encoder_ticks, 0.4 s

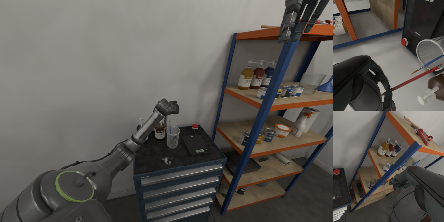R joints 120 6 38 13 -117 27, 708 45 763, 0 0 -100, 100 0 0, 114, tips 18 -13 147, 25 124 148, 5 125 149, -15 125 145, -33 123 122. L joints 35 39 106 7 -85 -46, 748 541 329, 36 82 -44, -87 47 15, 0, tips 21 -46 128, 23 -64 130, 8 -53 75, -12 -51 67, -26 -50 61. Torso joints 932. Camera 130 60 731, 70 55 -45, 62 -79 0
3410,2121,2485,2197,721,2361,114,18,-13,147,25,124,148,5,125,149,-15,125,145,-33,123,122,2447,2491,3254,2130,1085,1520,0,21,-46,128,23,-64,130,8,-53,75,-12,-51,67,-26,-50,61,932

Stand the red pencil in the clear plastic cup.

3410,2120,2484,2197,721,2361,114,18,-13,147,25,124,148,5,125,149,-15,125,145,-33,123,122,2455,2358,3190,1781,1160,1567,0,22,-51,125,23,-59,126,8,-53,75,-12,-51,67,-26,-50,61,932
